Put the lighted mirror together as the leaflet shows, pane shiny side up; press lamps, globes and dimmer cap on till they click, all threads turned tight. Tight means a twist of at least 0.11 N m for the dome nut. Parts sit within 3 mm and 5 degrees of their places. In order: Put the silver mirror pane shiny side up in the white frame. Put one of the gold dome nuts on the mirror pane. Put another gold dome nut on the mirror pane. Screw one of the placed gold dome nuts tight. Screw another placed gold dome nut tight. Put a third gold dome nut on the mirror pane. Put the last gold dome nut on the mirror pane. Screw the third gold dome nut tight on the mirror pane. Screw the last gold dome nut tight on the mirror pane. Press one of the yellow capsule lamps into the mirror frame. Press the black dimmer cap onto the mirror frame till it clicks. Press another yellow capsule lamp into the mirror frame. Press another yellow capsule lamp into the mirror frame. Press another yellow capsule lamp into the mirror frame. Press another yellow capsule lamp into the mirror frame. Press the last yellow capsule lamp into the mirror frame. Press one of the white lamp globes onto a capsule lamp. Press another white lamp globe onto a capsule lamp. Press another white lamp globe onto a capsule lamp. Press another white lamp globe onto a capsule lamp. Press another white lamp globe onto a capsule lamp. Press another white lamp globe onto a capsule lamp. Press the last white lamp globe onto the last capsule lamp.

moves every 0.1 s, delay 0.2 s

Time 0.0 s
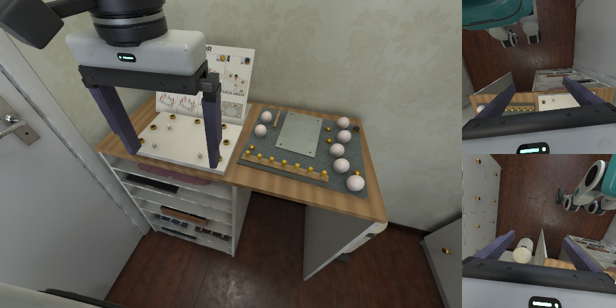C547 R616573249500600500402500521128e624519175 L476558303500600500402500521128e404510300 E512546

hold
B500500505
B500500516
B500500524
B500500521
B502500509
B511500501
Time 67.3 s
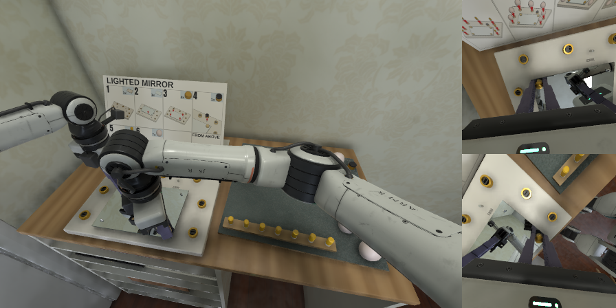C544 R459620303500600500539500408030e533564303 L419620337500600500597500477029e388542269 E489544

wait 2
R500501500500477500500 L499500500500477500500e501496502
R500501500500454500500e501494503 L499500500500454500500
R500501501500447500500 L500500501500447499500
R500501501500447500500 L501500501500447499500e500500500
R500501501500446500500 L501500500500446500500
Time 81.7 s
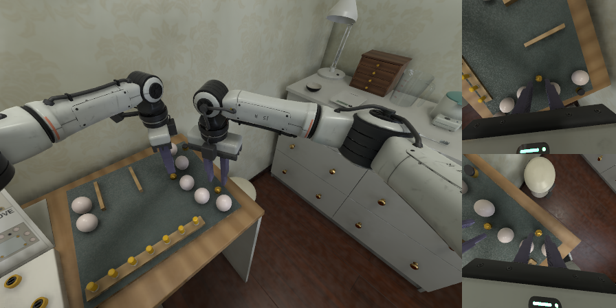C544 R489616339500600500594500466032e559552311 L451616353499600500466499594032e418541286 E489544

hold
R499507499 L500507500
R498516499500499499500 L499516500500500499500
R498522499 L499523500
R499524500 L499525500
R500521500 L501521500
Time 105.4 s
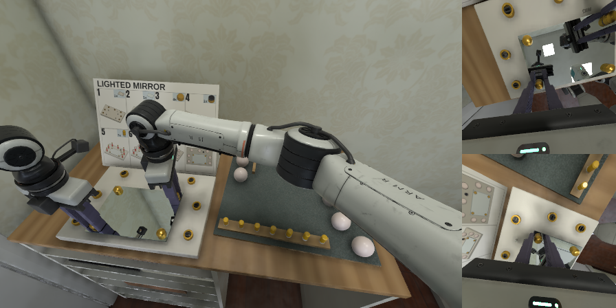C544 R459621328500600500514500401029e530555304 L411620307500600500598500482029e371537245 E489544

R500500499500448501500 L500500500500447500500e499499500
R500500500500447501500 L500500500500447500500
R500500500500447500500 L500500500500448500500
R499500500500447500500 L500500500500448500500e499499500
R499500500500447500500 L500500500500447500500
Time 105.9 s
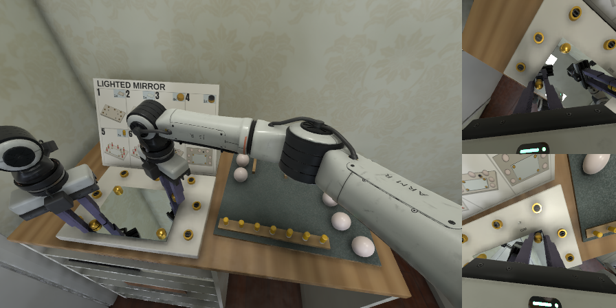C544 R459621328500600500591500458029e531553305 L411620307500600500568499573029e371538245 E489544

R500500500500448500500 L500500500500447500500
R500500500500448500500 L500500500500447500500
R500500500500447500500 L500500500500448500500e500498502
R500500500500447500500 L500500500499448500500
R500500500500448500500 L500500500499447500500
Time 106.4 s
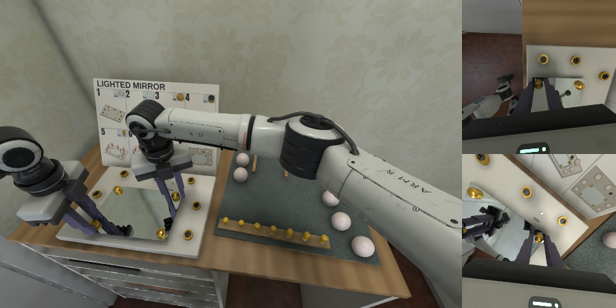C544 R459621328500600500584500554029e531550306 L411620307500600501475499597029e371538245 E489544

R500500500500448500500 L500500500500447500500
R500500500499447500500 L500500500500448500500e500498501
R500500500499447500500 L500500500500448500500
R500500500500448500500 L500500500500447500500
R500500500500448500500 L500500499500447500500
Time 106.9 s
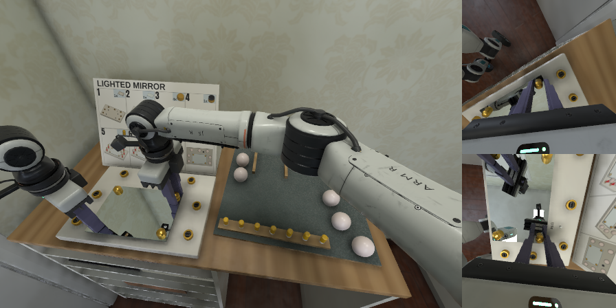C544 R459621328500600500499500600029e531549306 L411620307500600500405500530029e371538245 E489544

R500500500500447500500 L500500500500448500500
R500500500500447500500 L500500500500448500500e500498501
R500500500499448500500 L500500500500447500500
R500500500499448500500 L501499500500447500500
R500500500500447500500 L500500500500447499500
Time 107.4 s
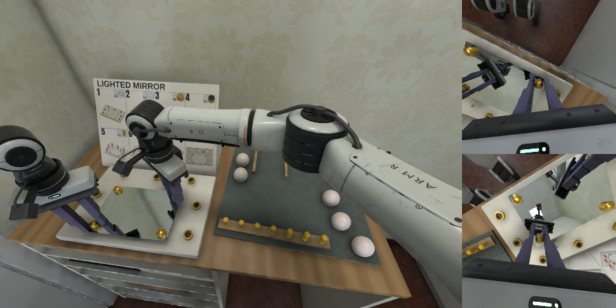C544 R459620328500600500415500552029e531547306 L411620307499600500424499435029e371538245 E489544

R500500500500447500500 L500500500500448500500e500500500
R500500500500447500500 L500500500500448500500
R500500500500447500500 L500500500500447500500
R500500500500448500500 L500501500500447500500e500500500
R500500500500452500500 L500500500500451500500
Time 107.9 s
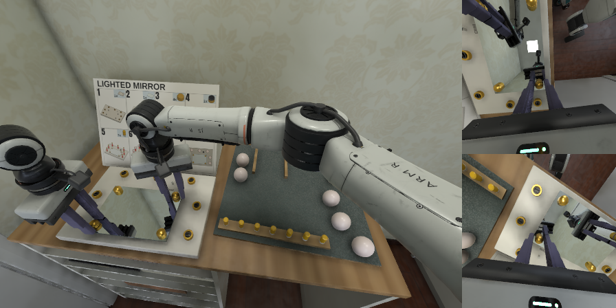C544 R459621328500600500411500455029e531546306 L411620307500600499514499401029e371539245 E489544

R500500500500470500500 L500500500500470500500
R500500500500489500500 L500500500500490500500
hold
R500500500500501500483 L500500500501500500483
hold
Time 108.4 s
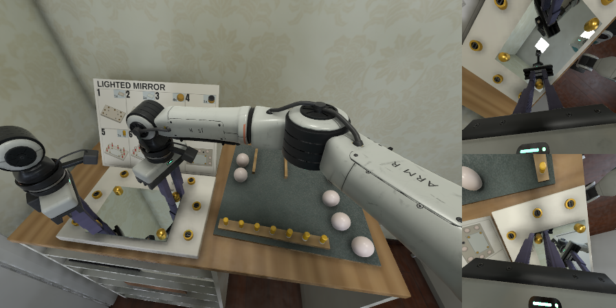C544 R459621328500600500449500414029e531546306 L411621307500600499566499425029e371539245 E489544

L500500500500501500500
hold
hold
hold
hold
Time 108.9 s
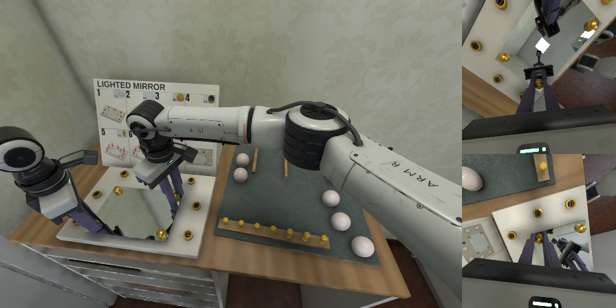C544 R459621328500600500448500414020e531546306 L411621307500600500565500424021e371539244 E489544

hold
R500500500500522500500 L500500500500522500500
R500500500500544500500e500504500 L500500500500545500500
R500500500500552500500 L500500500500552500500e500496501
R500500500500553500500 L500500500500552500500
R500500500500553500500 L500500500500553500500
R500500500500552500500 L500500500500553500500
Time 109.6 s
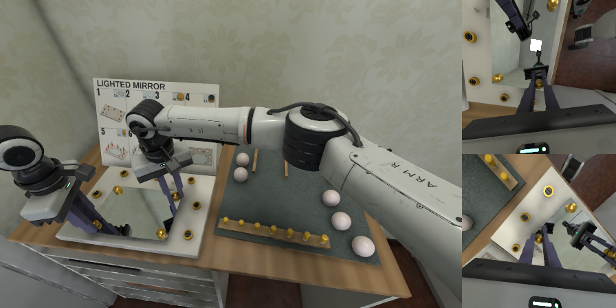C544 R459620328500600500408500462020e531547306 L411620306500600500508500400021e371539245 E489544

R501500500500552500500 L500500500500552500500
R501500500500553500500 L500500501500552500500e500497501
R501500500500553500500 L500500501500553500500
R502500500500553500500 L500500501500553500500
R502500500500553500500 L500500501500552500500
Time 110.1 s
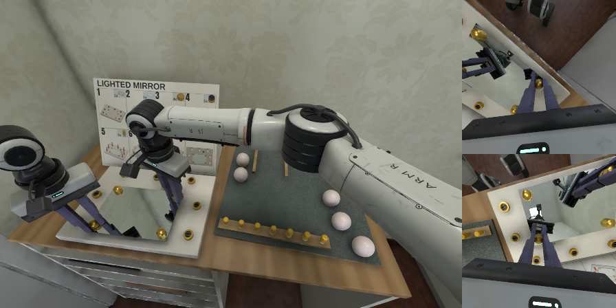C544 R459620328500600500424500566020e531548306 L411620307500600499414500449021e371538245 E489544

R502500500500553500500 L500500501501552500500e499497499
R502500499500552500500e500506500 L500500501501553500500
R502500499500552499500 L500500501500553500500
R503500499499553499500 L500500501500553500500
R503500498499553500500 L500500501501553500500
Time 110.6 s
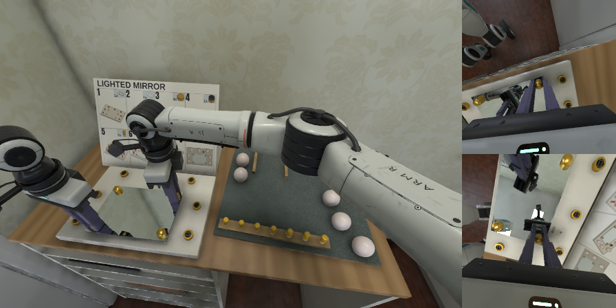C544 R459620328499600501515500599020e531550306 L411620306500600500411500546021e371538245 E489544

R502500498499553500500 L500500501501552500500e499497500
R502500498499553499500 L500500501501552500500
R502500498499552499500 L500500501500553500500
R502500497499552499500 L500500501500553500500
R502500497499553500500 L500500501501552500500
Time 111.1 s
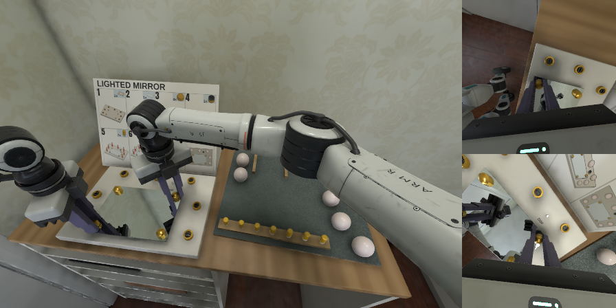C544 R459621328499600501592500540021e531551306 L411620306500600500491500600021e371537245 E489544

R501500497499553500500 L500500501501552500500e499498500
R501500497499552500500 L500500501501553500500
R501500497499552500500 L500500501501553500500
R501500497499552500500 L500500501500553499500
R500500497499553500500 L500500501500553499500e499498500
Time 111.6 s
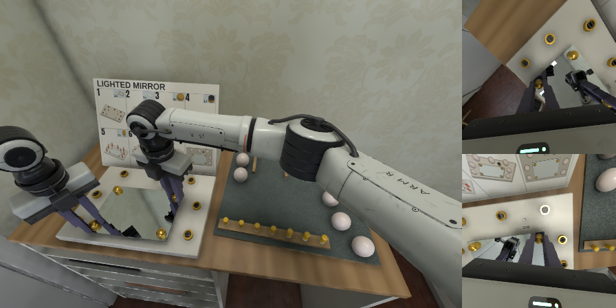C544 R459621328500600501582501443021e531553305 L411620306500600500580500560021e371537245 E489544

R500500498499553500500e498508497 L500500501501552500500
R500500498499549500510 L500500501501548500510
R500500498499530500508 L500500501501530500508
L500500500501511500500
hold
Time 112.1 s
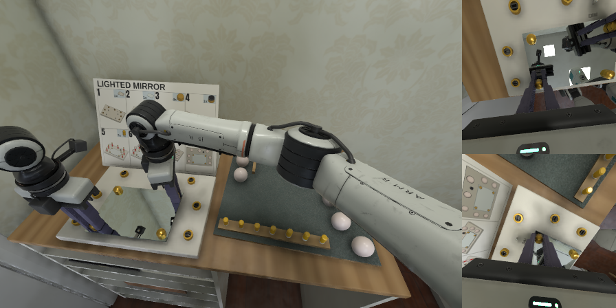C544 R459621328500600500510500401030e531556304 L411621307500600500598500479022e371537245 E489544

R500500500500500500500 L500500500
hold
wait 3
R500500500500477500500 L500500500500477500500
R500500500500455500500 L500500500500455500500e499500500
R500500501500448500500 L500500500500448500500
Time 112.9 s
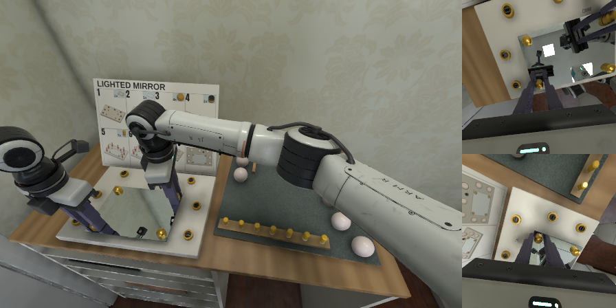C544 R459621328500600500514500401029e531555304 L411621307500600500598500482029e371538245 E489544

R500500500500448500500 L500500500500448499500e500500500
R500500500500448500500 L500500500500447499500
R500500500499447500500 L500500500500447500500
R500500500500447500500 L500500500499448500500e500499502
R499500500500447501500 L500500500499448500500
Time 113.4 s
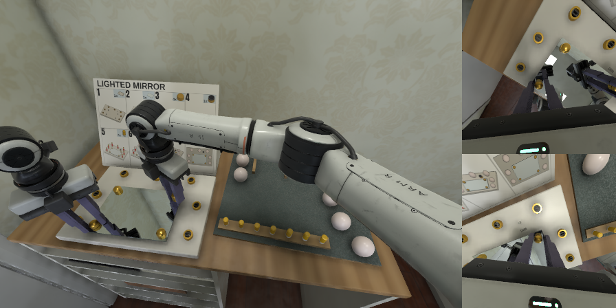C544 R459621328500600500590500457029e531553305 L411620307501600501568499573029e371538244 E489544

R500500500500447500500 L500500500500447500500
R500500500500448500500 L500500499500447500500e499499500
R500500499500448500500 L500500499500448500500
R500500500500447500500 L500500500500448500500
R500500500500447500500 L500500500500447500500
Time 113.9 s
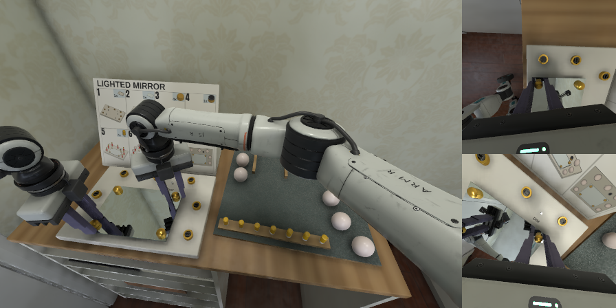C544 R459621328500600500584500554029e531550306 L411620307500600500475500597029e371537245 E489544

R500500500500448500500 L499500500499447500500e500499501
R500500501500448500500 L500500500499447500500
R500500500500447500500 L501500501500448500500
R500500500499447500500 L500501500500448500500
R500500500499448500500 L500500499500447500500e500500500
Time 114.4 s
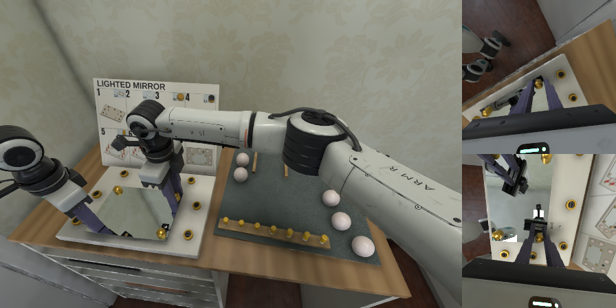C544 R459620328500600500509500600029e531549306 L411620307500600500408500539029e371538245 E489544

R500500500500448500500 L500500500500447500500
R500500500500447500500 L500500500500448500500
R500500500500447500500 L500500500500448500500e500498501
R500500500500448500500 L500500500500447500500
R500500500500448500500 L501500500500447500500
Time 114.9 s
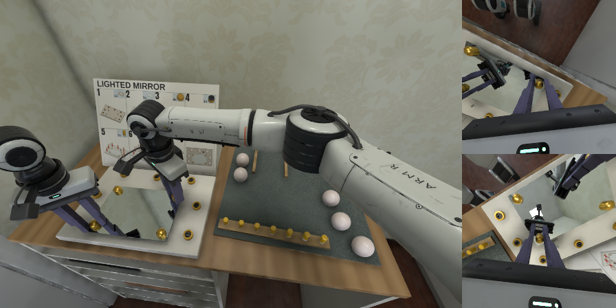C544 R459621328500600500420500561029e531548306 L411621307499600500418499443029e371539245 E489544

R500500500500447500500 L500500500500447500500
R500500500500447500500 L499500500500448500500e500499500
R500500500500447500500 L500500500500448500500
R500500500500448500500 L500500500501447500500
R500501500500451500500 L500500500501451500500
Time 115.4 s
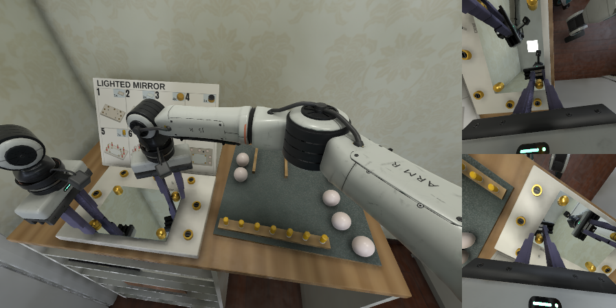C544 R459621328500600500410500455029e531546306 L411620307500600499514499401029e371539245 E489544

R500500500500470500500 L500500500500470500500
R500500500500490500500 L500500500500490500500
hold
R500500500500500500483 L500500500500500500483
hold
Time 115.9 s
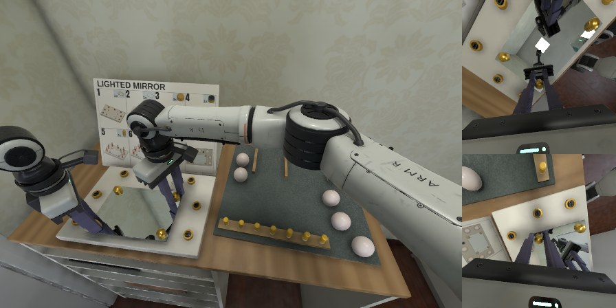C544 R459621328500600500449500414029e531546306 L411620307500600500566500425029e371540245 E489544

hold
hold
hold
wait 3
R499500500500523500500 L500500500500523500500e500496501
R499500500500545500500 L500500500500545500500
